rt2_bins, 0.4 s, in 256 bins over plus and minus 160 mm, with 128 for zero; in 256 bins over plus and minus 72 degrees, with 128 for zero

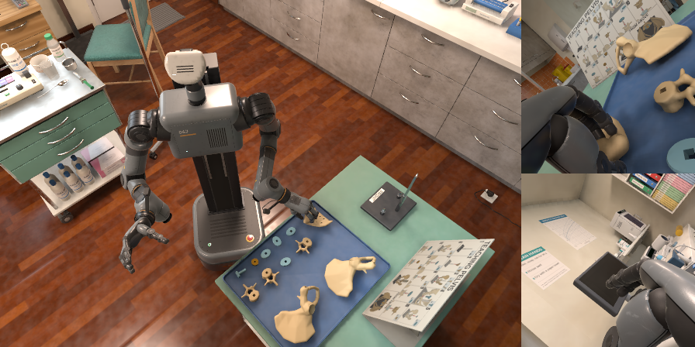R 572 -191 397, 81 56 17, 54 -83 17, 96, tips 17 -13 122, 29 106 123, 6 107 125, -18 107 121. L 365 363 40, 11 35 -93, -49 -79 -36, 33, tips 17 -22 124, 26 -70 125, 6 -71 125, -13 -40 67. Base. Camera 1037 110 1389, -57 6 -82, 15 99 -3

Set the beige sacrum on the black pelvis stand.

0 128 128 128 128 128 128 0 128 128 128 128 128 128 128 128 128 128 128 128 128 128 128 128 128 128 225 128 124 128 127 135 128 128 126 128 128 128 128 128 128 128
